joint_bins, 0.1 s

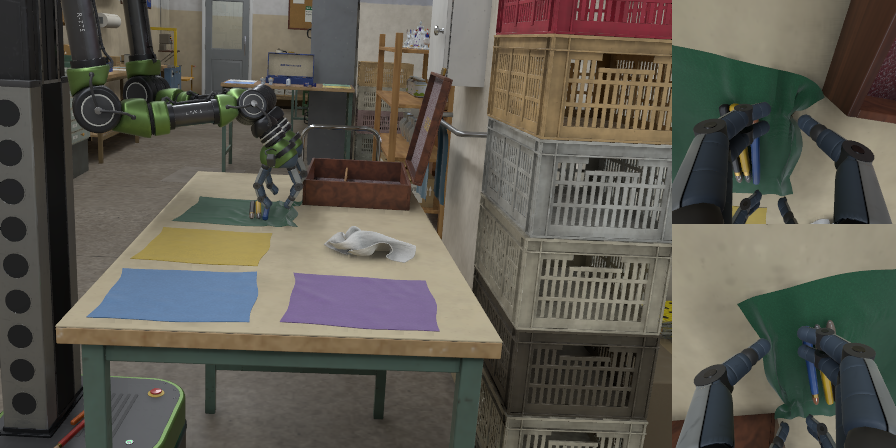R joints -22 0 97 -18 -61 -151, 512 -83 899, 0 0 -100, -100 6 0, 30, tips 0 -24 146, 12 23 146, -12 23 146. L joints -21 1 97 -18 -61 -152, 513 84 900, 1 0 -100, 100 5 1, 30, tips 0 24 146, 12 -23 147, -12 -23 147. Torso joints 750. Base. Camera 666 -1804 1286, -1 97 -25, 100 2 5

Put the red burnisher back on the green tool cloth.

129 126 137 130 122 124 60 128 128 128 128 128 128 128 128 128 130 126 138 130 121 124 61 128 128 128 128 128 128 128 128 128 128 128 128 128
